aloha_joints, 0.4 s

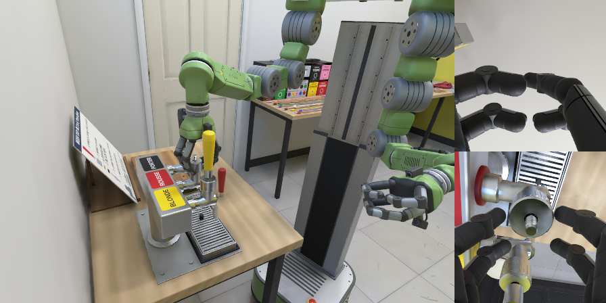R joints -6 21 54 32 127 138 -43, 613 -143 245, -1 0 -100, -100 6 1, 46, tips 18 -31 146, 18 31 147, -18 29 146, -18 -29 146. L joints 40 -5 -11 126 93 -79 -151, 522 282 292, 92 -36 -16, 40 85 35, 0, tips 0 0 147, 18 -11 108, -18 -11 108, -18 11 108. Torso joints 836. Base. Camera 1010 352 605, -64 -62 -45, -71 70 4
[0.696, -0.089, -0.188, 2.201, 1.616, -1.385, -2.643, 0.00, 0.000, 0.000, 0.147, 0.018, -0.011, 0.108, -0.018, -0.011, 0.108, -0.018, 0.011, 0.108, -0.100, 0.371, 0.949, 0.562, 2.225, 2.413, -0.755, 0.36, 0.018, -0.031, 0.146, 0.018, 0.031, 0.147, -0.018, 0.029, 0.146, -0.018, -0.029, 0.146, 0.836, 0.000, 0.000, 0.000]

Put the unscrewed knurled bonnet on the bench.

[0.696, -0.090, -0.188, 2.201, 1.617, -1.385, -2.643, 0.00, 0.000, 0.000, 0.147, 0.018, -0.012, 0.109, -0.018, -0.012, 0.108, -0.018, 0.011, 0.109, -0.081, 0.479, 0.732, 0.710, 2.172, 2.489, 0.080, 0.36, 0.018, -0.030, 0.146, 0.018, 0.031, 0.147, -0.018, 0.030, 0.146, -0.018, -0.030, 0.147, 0.836, 0.000, 0.000, 0.000]
